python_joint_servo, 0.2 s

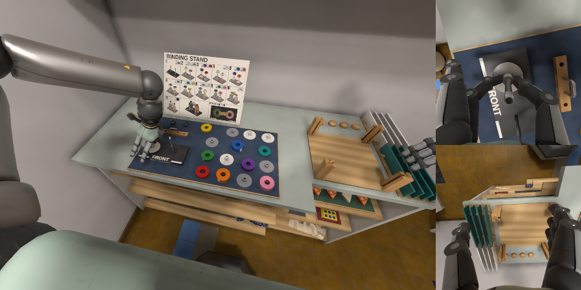R joints -20 129 12 96 -73 35 23, 473 -504 240, 0 0 -100, 0 100 0, 126, tips 0 -75 145, 23 74 147, 0 74 147, -23 74 147. L joints 118 43 -137 108 -72 -3 -47, 519 379 63, 9 33 -94, 96 -28 0, 12, tips 0 15 145, 23 -84 143, 0 -15 146, -23 -82 144. Torso joints 673. Base. Head 12 50. Camera 130 15 596, 63 13 -77, 20 -98 0
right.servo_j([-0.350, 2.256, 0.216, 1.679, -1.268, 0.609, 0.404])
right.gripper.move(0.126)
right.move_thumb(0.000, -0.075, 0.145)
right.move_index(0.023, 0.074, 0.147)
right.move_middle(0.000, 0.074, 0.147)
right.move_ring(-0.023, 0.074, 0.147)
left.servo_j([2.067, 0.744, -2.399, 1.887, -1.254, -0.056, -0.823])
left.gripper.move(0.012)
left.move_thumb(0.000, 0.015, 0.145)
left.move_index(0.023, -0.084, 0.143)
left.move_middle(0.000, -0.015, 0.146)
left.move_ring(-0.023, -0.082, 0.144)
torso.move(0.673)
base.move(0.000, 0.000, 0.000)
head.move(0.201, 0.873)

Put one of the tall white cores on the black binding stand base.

right.servo_j([-0.351, 2.254, 0.215, 1.681, -1.266, 0.606, 0.405])
left.servo_j([2.020, 0.751, -2.383, 1.876, -1.243, -0.091, -0.824])
left.gripper.move(0.000)
left.move_thumb(0.000, 0.005, 0.141)
left.move_index(0.023, -0.089, 0.140)
left.move_middle(0.000, 0.000, 0.139)
left.move_ring(-0.023, -0.081, 0.144)
torso.move(0.675)
head.move(0.199, 0.873)
